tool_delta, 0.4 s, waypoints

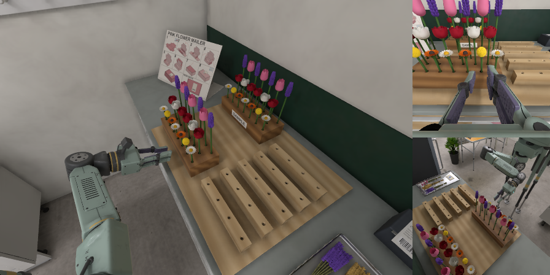R -161 513 400, 82 34 46, 49 1 -87, 24. Base. Camera 645, -2 74 68, 100 2 0

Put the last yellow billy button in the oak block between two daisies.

R500500446499499500546 B500500500
